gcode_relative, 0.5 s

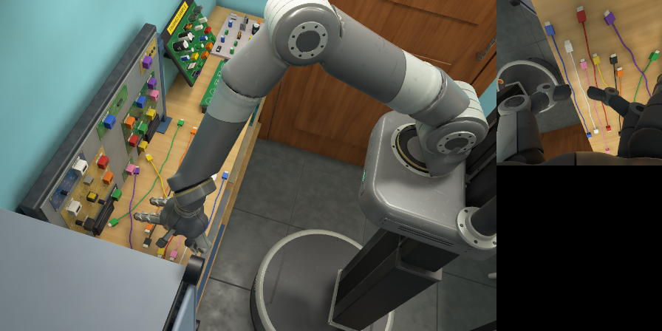R 534 249 927, 9 4 -100, 95 -30 7, 24, tips 0 -25 158, 30 125 157, 0 23 160, -30 125 157. Base. Camera 342 651 1946, 8 -56 -83, -95 -31 11

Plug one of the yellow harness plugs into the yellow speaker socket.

G91 G1 X55.0 Y4.1 Z-59.1 A-2.6 B2.3 C21.6 S24.3
